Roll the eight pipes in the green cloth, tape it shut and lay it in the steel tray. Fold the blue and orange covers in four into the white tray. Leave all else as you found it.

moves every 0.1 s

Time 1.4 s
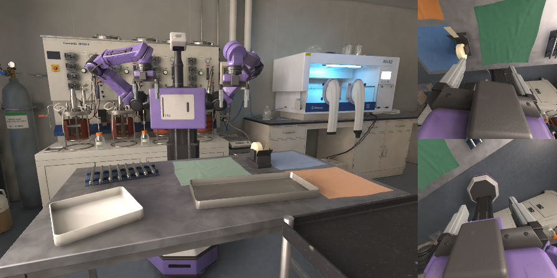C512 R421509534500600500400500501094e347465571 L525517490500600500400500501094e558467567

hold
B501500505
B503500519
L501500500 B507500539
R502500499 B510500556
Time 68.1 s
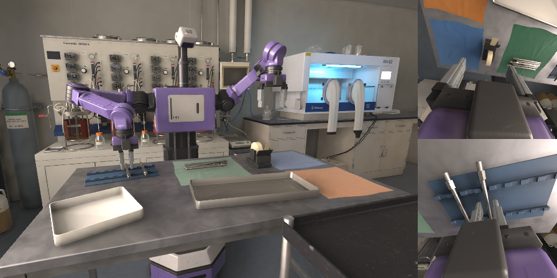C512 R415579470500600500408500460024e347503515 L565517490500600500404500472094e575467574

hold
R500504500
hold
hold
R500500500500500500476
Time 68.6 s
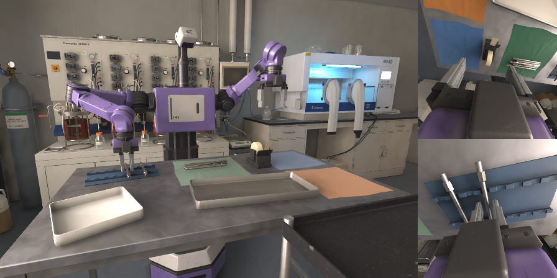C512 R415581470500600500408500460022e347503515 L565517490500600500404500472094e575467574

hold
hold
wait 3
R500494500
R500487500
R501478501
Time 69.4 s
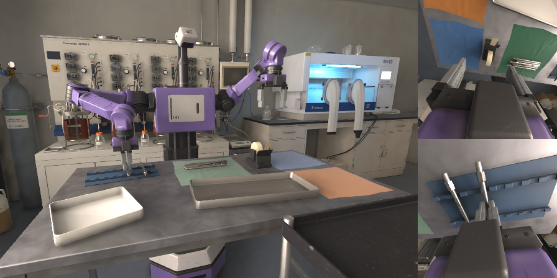C512 R415579470500600500408500460009e347503515 L565517490500600500404500472094e575467574

R503472502500499500500
R509473504500496500500
R515477506500492500500e506492495
R525486510500487500500e513489488
R533492513500483500500e518487483
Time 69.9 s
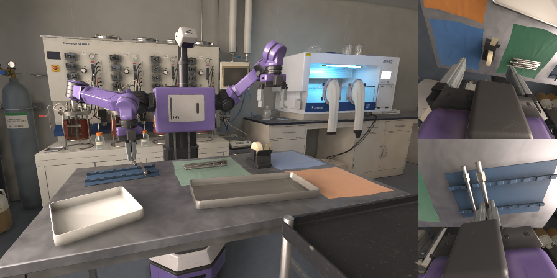C512 R419569472500600500412500453009e348499514 L565517490500600500404500472094e575467574

R540497516500480500500e523484479
R542498517500478500500e527485477
R543500518500478500500
R543500517500478499500
R544500517500478499500
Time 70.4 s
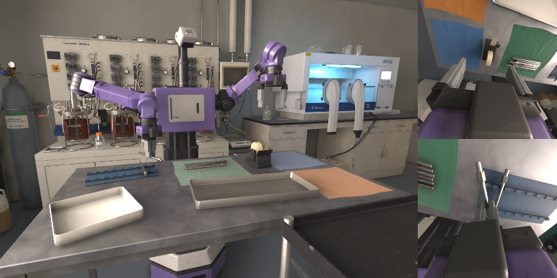C512 R439568479499600500433499426009e360493505 L565517490500600500404500472094e575467574

R544500517500478499500
R544499517500477499500e536493480
R543500517500477500500e537496481
R543500517500477500500e538498482
R543500517500478500500e540497484
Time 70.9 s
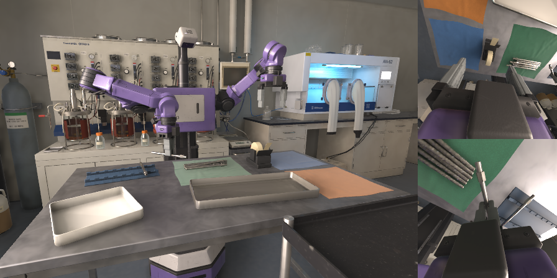C512 R457568486499600500462499408009e376489496 L565517490500600500404500472094e575468574

R543500517500478499500e540499486
R543500518500478499500e540500488
R543500518500478499500e541502489
R544499517500478499500e542503491
R543499517500478500500e542506492
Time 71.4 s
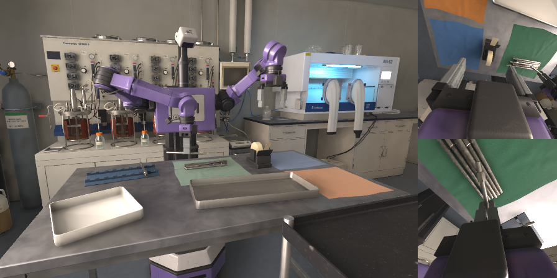C512 R474568493500600500491500400009e394489490 L565517490500600500404500472094e575467574

R543500517500478500500e542505495
R541501516500478500500e541506497
R539503516500480499500e538509498
R531507513500484499500
R523512509500488499500
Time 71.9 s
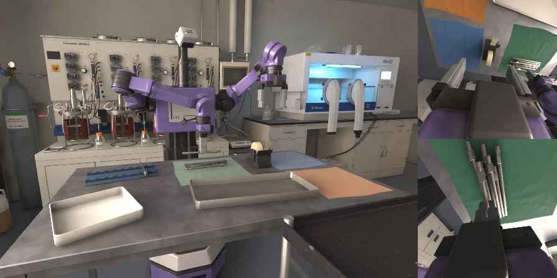C512 R493570500499600500523500403009e412492489 L565517490500600500404500472094e575467574

R513518505
R506522502
R501522501500499500500
R499519499
R500513500
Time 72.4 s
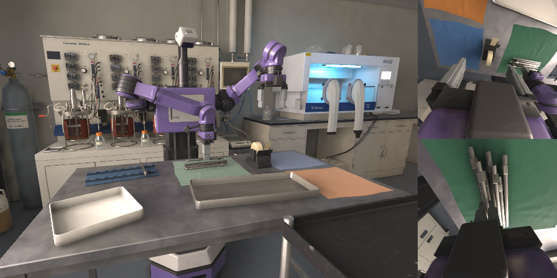C512 R495578501500600500528500404009e417497488 L565517490500600500404500472094e575467574

R500508500
R500504500
hold
hold
hold
R500500500500500500510
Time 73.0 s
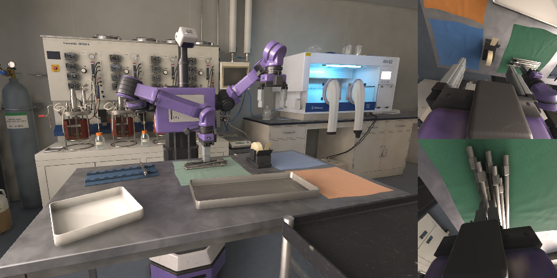C512 R495580501500600500528500404009e417498488 L565517490500600500404500472094e575467574

R500500500500500500509
hold
hold
hold
hold
